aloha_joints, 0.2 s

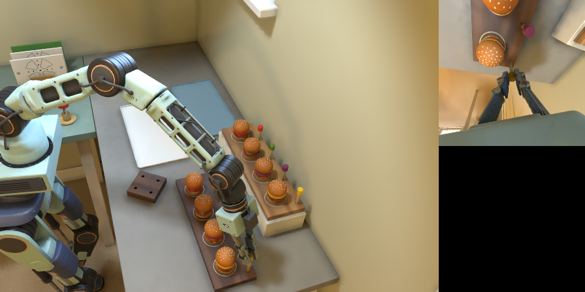R joints 18 56 -21 70 17 37 10, 639 -372 97, 24 -25 -94, 75 66 1, 16. Torso joints 427. Base. Camera 426 -918 1044, 15 71 -69, 99 -16 4
[0.306, 0.986, -0.362, 1.221, 0.299, 0.646, 0.176, 0.12, 0.427, 0.000, 0.000, 0.000]

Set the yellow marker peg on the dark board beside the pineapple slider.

[0.309, 0.998, -0.358, 1.219, 0.301, 0.635, 0.175, 0.07, 0.427, 0.000, 0.000, 0.000]
